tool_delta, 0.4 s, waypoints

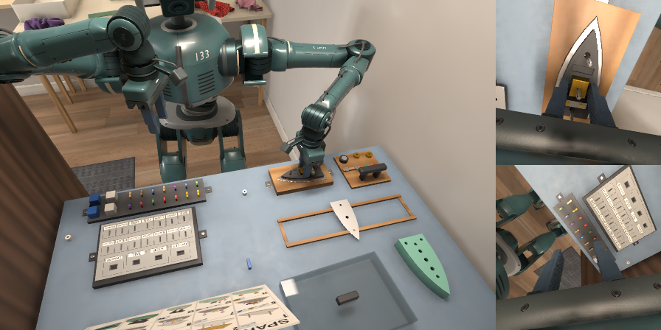R -207 427 519, 1 100 0, -16 0 -99, 44. L 179 696 607, 0 100 0, -24 0 97, 28. Base. Camera 743, 0 74 67, 100 0 0

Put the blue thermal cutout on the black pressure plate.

R500500500 L500500488500500500503 B500500500
